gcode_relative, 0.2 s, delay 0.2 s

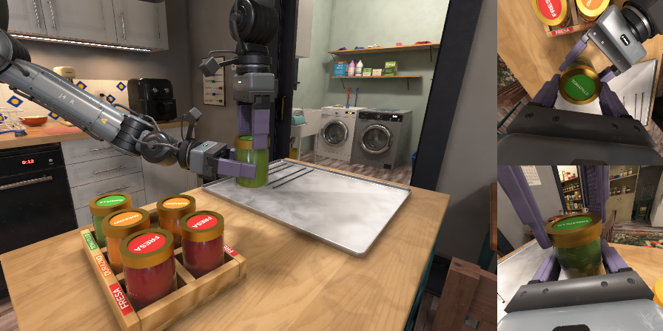R 382 164 173, 67 73 -10, 74 -68 0, 71. L 379 160 229, 0 0 -100, -98 19 0, 72. Base. Camera 809 -110 330, -81 50 -30, 52 86 1

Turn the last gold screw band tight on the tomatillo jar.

T1 G91 G1 X0.0 Y0.0 Z0.0 A0.0 B0.0 C0.0 S59.7
T2 G91 G1 X0.5 Y-0.5 Z-0.7 A0.0 B0.0 C-4.6 S60.5
